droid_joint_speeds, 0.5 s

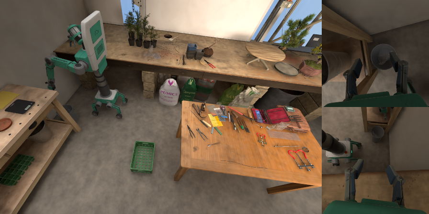R joints 147 63 45 119 132 59 -36, 427 -271 1044, 13 52 -85, 97 -24 0, 59. L joints 99 -12 -11 79 43 4 146, 627 298 632, 42 17 -89, -1 -98 -20, 70. Torso joints 245. Base. Camera -1000 1502 2086, 2 -63 -78, -99 -11 6

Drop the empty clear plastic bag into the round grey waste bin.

done
